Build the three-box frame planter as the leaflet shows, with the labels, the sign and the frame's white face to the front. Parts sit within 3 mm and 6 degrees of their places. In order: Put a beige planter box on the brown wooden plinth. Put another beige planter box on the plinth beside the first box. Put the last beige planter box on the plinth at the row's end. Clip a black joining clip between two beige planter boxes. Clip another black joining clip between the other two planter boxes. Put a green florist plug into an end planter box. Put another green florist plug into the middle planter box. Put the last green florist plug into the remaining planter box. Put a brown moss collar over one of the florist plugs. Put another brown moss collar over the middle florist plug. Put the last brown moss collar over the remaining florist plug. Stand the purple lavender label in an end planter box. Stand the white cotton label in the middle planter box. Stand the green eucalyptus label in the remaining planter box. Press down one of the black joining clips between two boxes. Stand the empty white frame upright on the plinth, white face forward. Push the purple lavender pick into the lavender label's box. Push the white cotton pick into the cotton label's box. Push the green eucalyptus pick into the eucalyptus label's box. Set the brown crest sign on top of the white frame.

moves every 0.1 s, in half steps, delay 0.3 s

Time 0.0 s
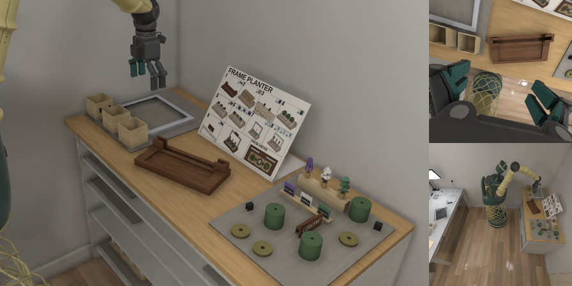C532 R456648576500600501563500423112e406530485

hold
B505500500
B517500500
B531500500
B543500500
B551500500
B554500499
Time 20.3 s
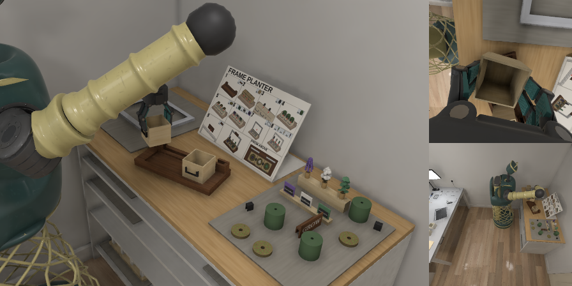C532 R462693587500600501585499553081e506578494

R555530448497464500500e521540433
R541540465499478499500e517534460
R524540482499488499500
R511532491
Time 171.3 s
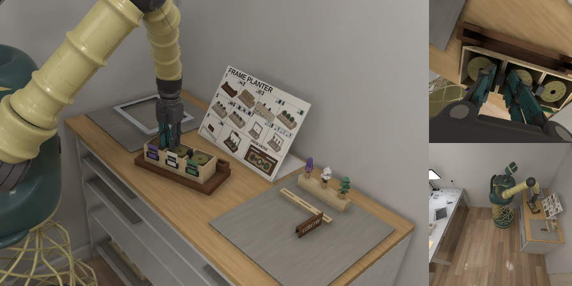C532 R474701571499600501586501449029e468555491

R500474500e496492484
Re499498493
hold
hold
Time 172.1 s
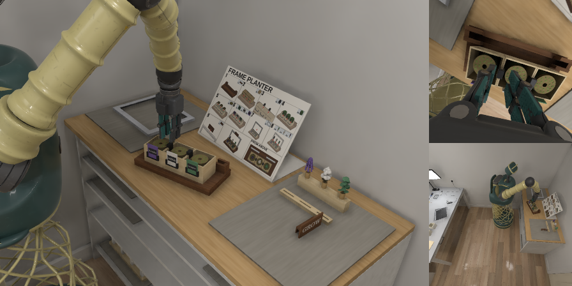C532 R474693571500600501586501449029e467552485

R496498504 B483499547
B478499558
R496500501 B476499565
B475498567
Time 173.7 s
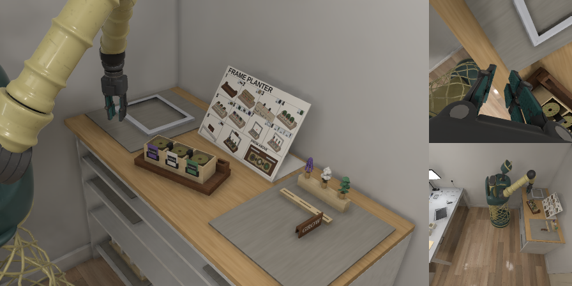C532 R423693603499600500599501485029e448552520

R524488547500486500515
R537504568500480500500
R545516582500476500500e538558544
R548522588500474500500e538566549
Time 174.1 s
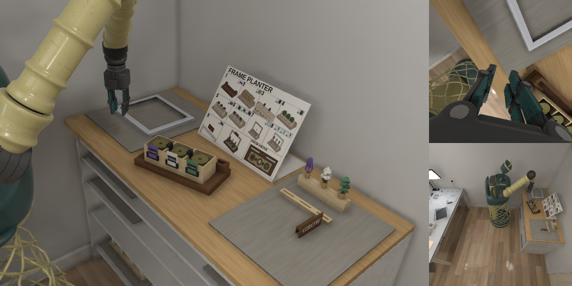C532 R425688608499600500599501490029e450552519

R548522590501474499500e533568552
R548522590501474499500
R548524590501472499500
R547524589501472499500
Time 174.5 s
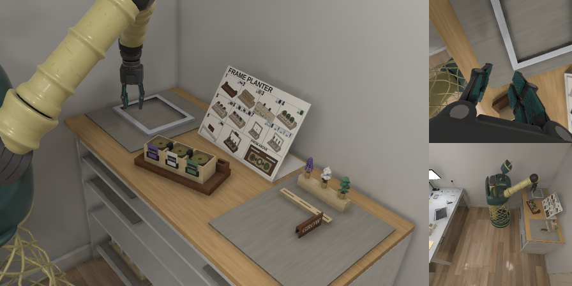C532 R436692625499600500600501508044e458564528

R548524590501474499500e513574552
R548524590501474499500e510578552
R550524592503472500500
R547522592503472500500
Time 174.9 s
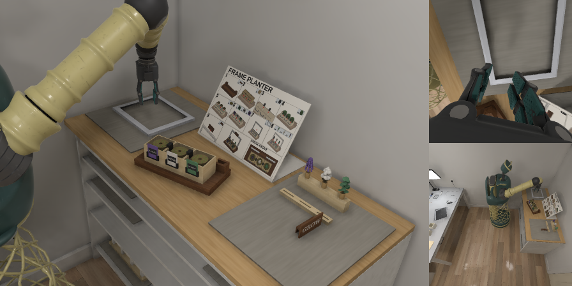C532 R447696645499600499596501529044e463580540

R546524590503474497500
R548526590503474497500
R547528586501474499500e476592561
R537538571501480499500e478590551
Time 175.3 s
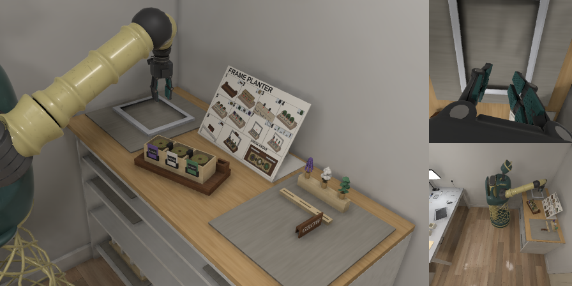C532 R459701664499600499588502548044e464597552

R524546549503486497500
R511542528503492497500
R504532513503496497500
R500520503
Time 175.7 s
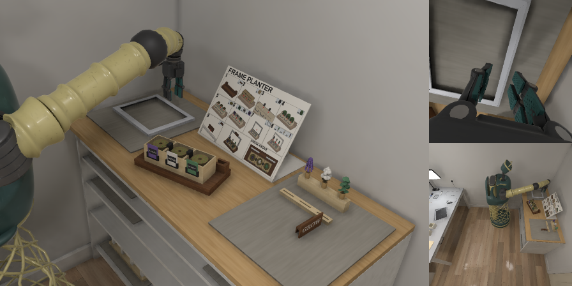C532 R468709681499600499579502562044e459617565

hold
R500498500
hold
hold
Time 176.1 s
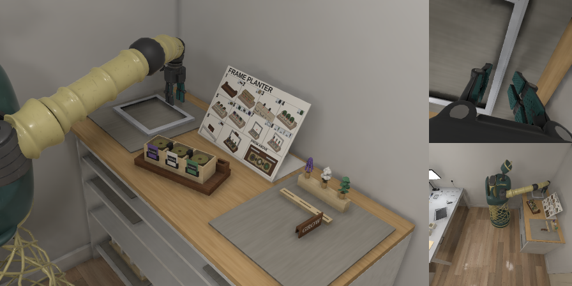C532 R469715683500600499577500564044e457625569

hold
R493510504
R489522509501498501500
R489530509
R494530506
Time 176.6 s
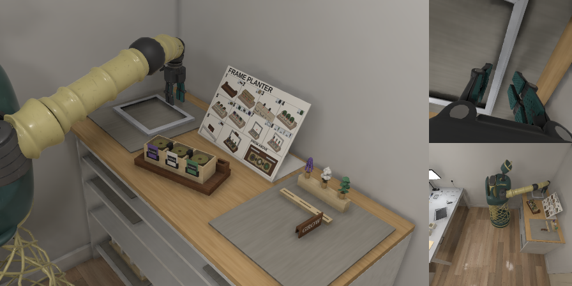C532 R469715684500600500577500564044e457624569

R496528501
R497522500
hold
R500502500
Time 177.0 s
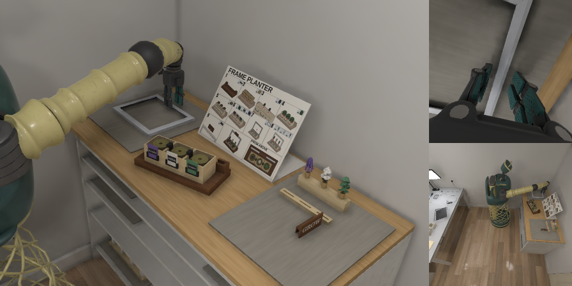C532 R468721685500600500576500565044e455629571

R500500500500500500467
hold
hold
hold
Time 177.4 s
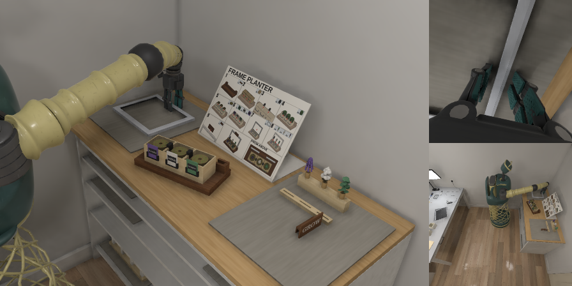C532 R467724685500600500576500565044e455630571

hold
hold
hold
hold
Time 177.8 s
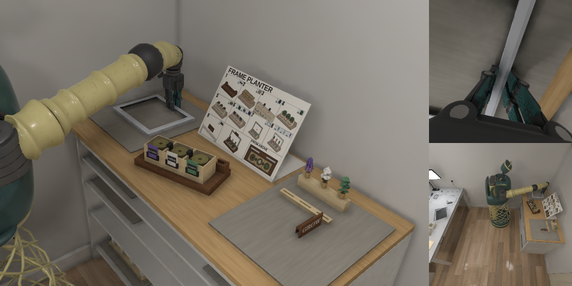C532 R467724685500600501576500565021e455630571

R500480500
R500454500
R501424499e501460490
R499404499e501454487
R500394500e497448486
R500392500e493450490
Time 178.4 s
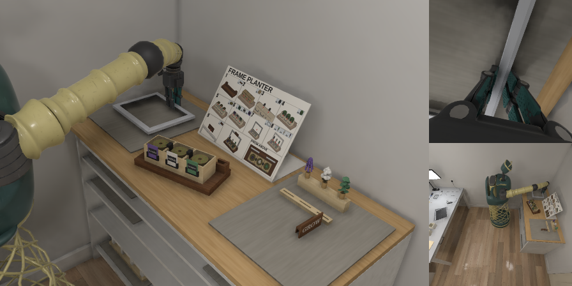C532 R467719685500600501576500565021e455627571

R500390500e489452492
R500392500e486454494
R500392500e483456494
R500392500e482460496
